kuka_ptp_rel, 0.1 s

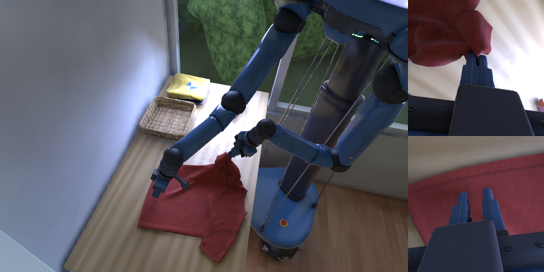R joints -13 43 41 -12 -66 61, 724 -113 40, 33 -12 -94, -68 -71 -15, 20. L joints -41 -4 121 4 -89 31, 385 -72 115, 30 -37 -88, -25 -92 30, 3. Torso joints 681. Base. Camera 883 456 1036, -37 -55 -75, -85 52 3

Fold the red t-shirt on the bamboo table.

R: PTP_REL {A1 1.02, A2 -1.12, A3 3.82, A4 1.60, A5 -3.44, A6 -2.26}
R: GRIP(24.3)
L: PTP_REL {A1 0.03, A2 0.04, A3 -0.07, A4 0.02, A5 0.01, A6 -0.02}
L: GRIP(0.0)
